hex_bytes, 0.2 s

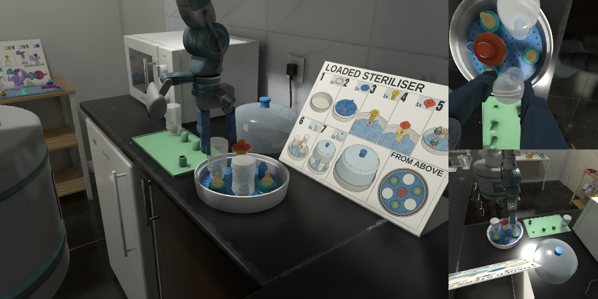R -39 354 796, 0 100 -1, -91 0 -40, 48. Camera 458, 0 41 91, 100 1 0

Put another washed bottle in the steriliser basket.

7FC80282A800800800905
